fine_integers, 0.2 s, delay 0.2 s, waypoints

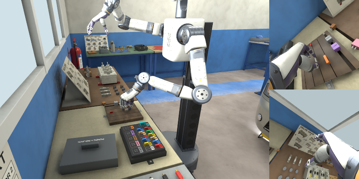R 595 -63 1261, 0 0 -100, 100 0 0, 96, tips 15 -12 123, 21 106 124, 4 106 125, -13 107 122, -28 104 102. L 460 230 838, 5 0 -100, -99 -11 -5, 14, tips 15 -27 124, 16 -67 125, 6 -43 74, -10 -40 66, -21 -39 60. Base. Camera 579 1133 1352, -17 -90 -39, -98 19 0
59527,-6317,126118,-22207,-22220,-5,9600,1497,-1202,12307,2110,10563,12425,396,10632,12533,-1253,10667,12163,-2812,10436,10223,45962,23046,83803,-23152,20745,-505,1351,1528,-2677,12435,1550,-6730,12510,607,-4324,7423,-964,-3970,6578,-2098,-3899,5977,0,0,0

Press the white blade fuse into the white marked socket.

59538,-6304,126110,-22207,-22220,-12,9600,1492,-1200,12307,2112,10562,12425,393,10631,12533,-1256,10666,12164,-2813,10435,10224,45953,23031,83604,-23134,20817,-433,1273,1563,-2722,12416,1537,-6703,12503,573,-4355,7441,-966,-3970,6574,-2158,-3904,5909,-9,92,7
